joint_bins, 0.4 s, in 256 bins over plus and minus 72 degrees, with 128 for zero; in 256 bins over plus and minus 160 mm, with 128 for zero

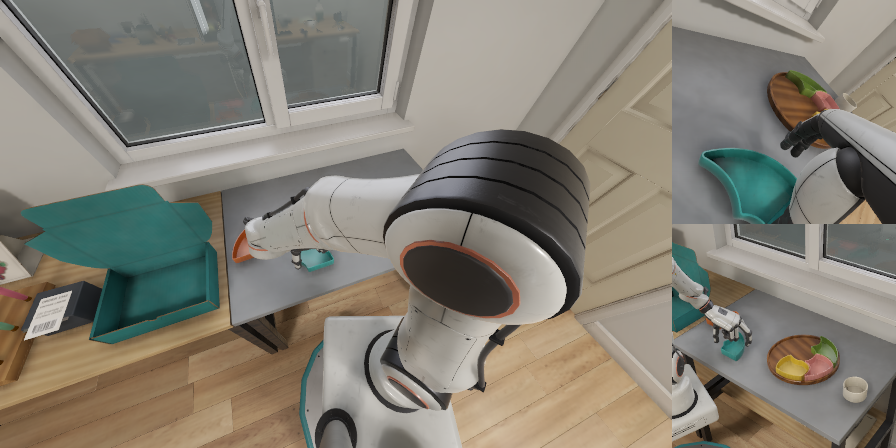R joints -53 6 133 -65 64 108, 402 230 65, 0 -1 -100, 77 -64 0, 122, tips 21 -5 177, 34 138 178, 9 138 178, -14 57 94, -30 56 85. Torso joints 449. Base. Camera 14 157 727, 60 -1 -80, -1 -100 0

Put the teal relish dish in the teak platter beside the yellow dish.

128 132 128 127 124 133 213 129 131 128 128 125 128 128 124 128 128 128 128 128 128 128 128 128 128 128
